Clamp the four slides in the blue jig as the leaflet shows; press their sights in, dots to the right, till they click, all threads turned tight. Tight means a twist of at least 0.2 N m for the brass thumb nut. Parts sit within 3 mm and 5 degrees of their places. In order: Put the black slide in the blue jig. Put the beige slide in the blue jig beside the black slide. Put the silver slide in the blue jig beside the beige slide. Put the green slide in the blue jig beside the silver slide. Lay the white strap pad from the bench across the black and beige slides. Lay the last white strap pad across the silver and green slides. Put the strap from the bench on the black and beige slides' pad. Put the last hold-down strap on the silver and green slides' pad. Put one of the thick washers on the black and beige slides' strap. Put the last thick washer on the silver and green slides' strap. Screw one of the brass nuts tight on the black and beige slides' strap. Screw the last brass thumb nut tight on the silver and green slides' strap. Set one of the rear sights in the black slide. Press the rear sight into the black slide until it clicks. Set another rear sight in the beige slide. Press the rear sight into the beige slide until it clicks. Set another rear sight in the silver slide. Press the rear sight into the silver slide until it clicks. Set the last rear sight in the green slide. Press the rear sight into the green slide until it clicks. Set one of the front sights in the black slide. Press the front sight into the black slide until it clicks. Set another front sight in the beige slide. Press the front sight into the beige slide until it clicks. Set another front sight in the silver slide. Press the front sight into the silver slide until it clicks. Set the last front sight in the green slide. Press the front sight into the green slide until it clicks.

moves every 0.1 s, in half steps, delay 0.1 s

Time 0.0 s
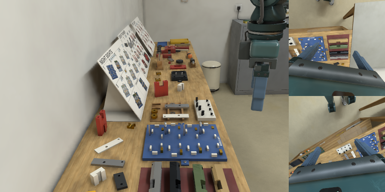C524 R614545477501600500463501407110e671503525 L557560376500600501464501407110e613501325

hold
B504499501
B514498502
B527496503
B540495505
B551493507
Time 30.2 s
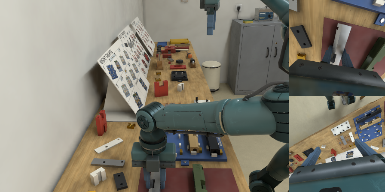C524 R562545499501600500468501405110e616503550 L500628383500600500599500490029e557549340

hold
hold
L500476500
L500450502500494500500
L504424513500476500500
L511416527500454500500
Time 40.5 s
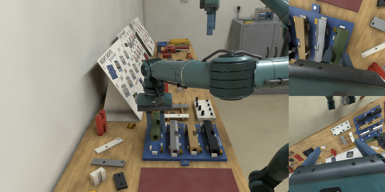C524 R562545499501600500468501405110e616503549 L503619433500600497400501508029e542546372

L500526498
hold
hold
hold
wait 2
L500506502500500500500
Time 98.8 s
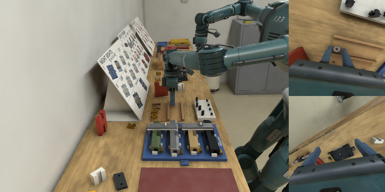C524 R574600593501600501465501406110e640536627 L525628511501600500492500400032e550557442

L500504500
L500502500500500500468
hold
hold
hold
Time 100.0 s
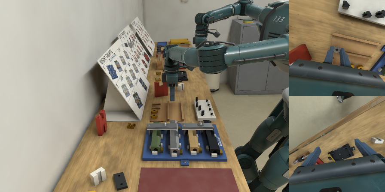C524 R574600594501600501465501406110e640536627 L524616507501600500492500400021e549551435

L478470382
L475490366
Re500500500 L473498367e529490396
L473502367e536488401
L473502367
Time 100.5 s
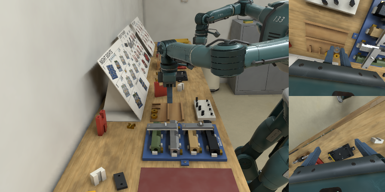C524 R574600593501600501465501406110e640536627 L517610475501600500492500400020e556547407

L474502375
L477502390
L484506420
L489510449
L494508477
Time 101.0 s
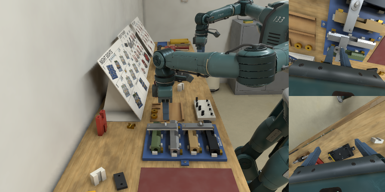C524 R574600593501600501465501406110e640536627 L512611446501600500492500400020e564548393

hold
L500500500
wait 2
L498508500
L498516502
L500514502
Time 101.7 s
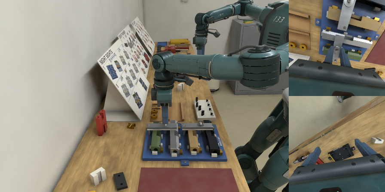C524 R574600593501600501465501406110e640536627 L511613445501600500492500400020e564548393

hold
hold
L500506500
L500512500
hold
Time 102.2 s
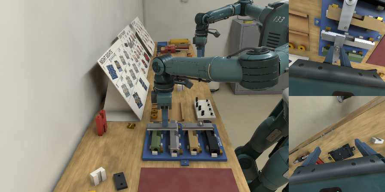C524 R574600593501600501465501406110e640536627 L511616445501600500492500400020e564549393

L500504500500500500510
L500500500500500500509
hold
hold
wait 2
L500478502502492500500
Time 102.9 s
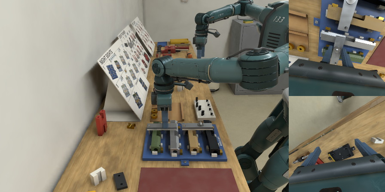C524 R574600593501600501465501406110e640536627 L511616445501600500492500400029e564549393

L499458504500480500507
L496464511500450500500
L494484521500420500500
L494496525500402500500
L494500525500394500500e487494518
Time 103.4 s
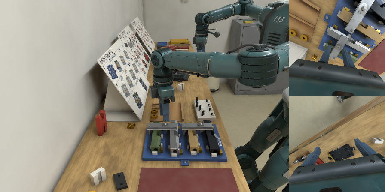C524 R574600593501600501465501406110e640536627 L511609448501600500536500407036e563547395

L494500525500392500500
L492500526500392500500
L492500526500392500500
L492500526500392500500
L494500525500392500500
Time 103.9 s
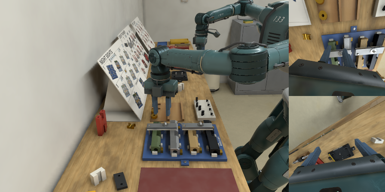C524 R574600593501600501465501406110e640536627 L509609455501600500598499479036e559547401

L494500525500392500500
L492500526500392500500
L493500528500392500500e490496522
L494500525500392500500e488492522
L494500525500392500500
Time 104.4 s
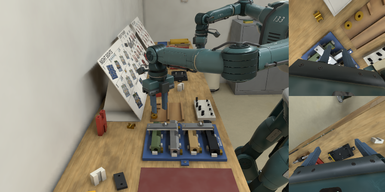C524 R574600593501600501465501406110e640536627 L507609462501600500570499571036e556547406

L494500525500392500500
L493498528498392500500
L492500526498392500500
L492500526500392500500
L494500525500392500500
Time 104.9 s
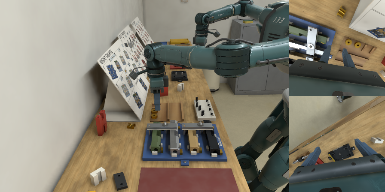C524 R574600594501600501465501406110e640536627 L505609469501600500478500598036e554547413

L494500525500394500500
L493500528500394500500
L492500526500392500500
L494502525500396500500
L494506523500402500500
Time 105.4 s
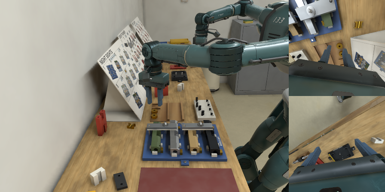C524 R574600593501600501465501406110e640536627 L503610477501600500404501526036e552548420

L495520519500420500500
L496536515500442500500
L499546506498468500500
L500542502
L500526500
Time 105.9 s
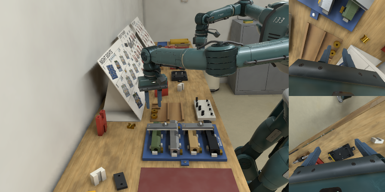C524 R574600593501600501465501406110e640536627 L503617480501600500402501481036e551552424

hold
L500502500
hold
L500504500
L500516500
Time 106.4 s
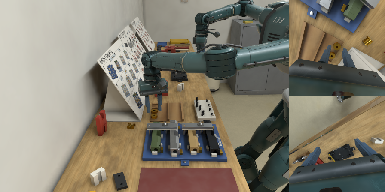C524 R574600593501600501465501406110e640536627 L502620480501600500402501482036e551553424

L500530500
L500534500
L500528500e502504502
L500516500500500502500
L500504500
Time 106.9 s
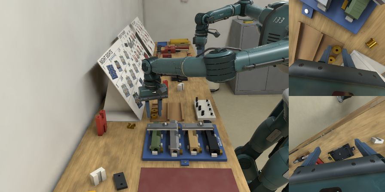C524 R574600593501600501465501406110e640536627 L502627480500600500402500482036e551555425

hold
hold
L500500500500500500463
hold
hold
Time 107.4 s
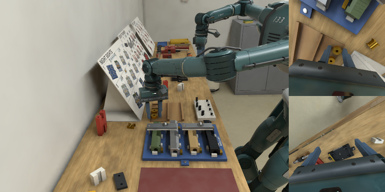C524 R574600593501600501465501406110e640536627 L503627480500600500402500482028e551555425

hold
hold
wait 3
L502474500
L505446495
L519422481502502500500
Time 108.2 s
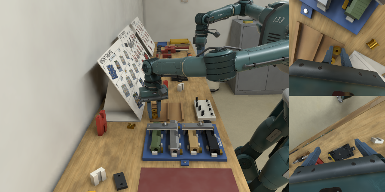C524 R574600593501600501465501406110e640536627 L503623480500600500402500482025e551552423

L540420461502506500500
L568442434500508500500
L593472413500510498500
L603494403500512498500
L605500401500514498500
